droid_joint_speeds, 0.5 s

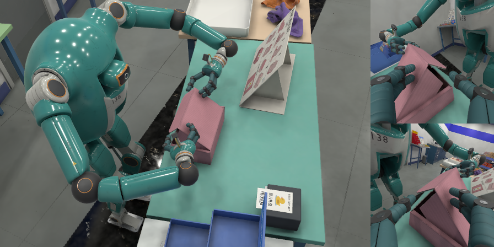R joints 54 53 -42 82 138 -83 -18, 420 -112 147, -40 87 -29, 82 48 31, 68, tips 0 -42 146, 12 41 147, -12 44 146. L joints 52 54 -41 84 139 -82 -18, 417 117 147, -38 -88 -29, -83 46 -31, 67, tips 0 42 145, 12 -41 147, -12 -43 146. Torso joints 468. Base. Camera 742 -888 1139, -24 62 -75, 95 29 -6

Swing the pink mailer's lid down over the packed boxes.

[-0.26, 0.30, 0.04, 0.59, -0.01, 0.76, 0.62, 0.44, 0.000, -0.002, 0.000, 0.000, 0.000, 0.000, 0.000, 0.001, -0.001, -0.25, 0.31, 0.01, 0.57, 0.03, 0.77, 0.58, 0.43, 0.000, 0.000, 0.000, 0.000, 0.000, 0.000, 0.000, -0.002, 0.000, 0.000, 0.000, 0.000, 0.000]
